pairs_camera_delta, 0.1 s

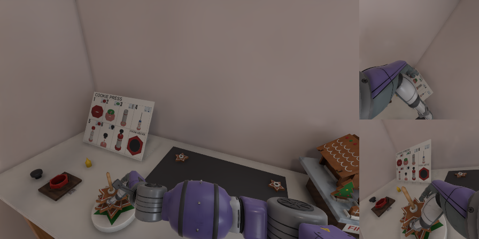R -209 235 550, -77 52 38, 15 -43 89, 39, tips 15 10 125, 14 83 125, 6 44 72, -10 40 64. L -314 -154 213, 64 8 76, 72 30 -63, 96, tips 15 12 123, 21 -106 124, 4 -106 125, -13 -107 122. Base. Camera 548, 0 -90 -44

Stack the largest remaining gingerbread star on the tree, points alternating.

R: position x=+15 y=-17 z=-10 grip=+1 thumb thumb_x=+0 thumb_y=+0 thumb_z=+0 index index_x=+0 index_y=+0 index_z=+0 middle middle_x=+0 middle_y=+0 middle_z=+2 ring ring_x=+0 ring_y=+0 ring_z=+1 | L: position x=+0 y=+0 z=+0
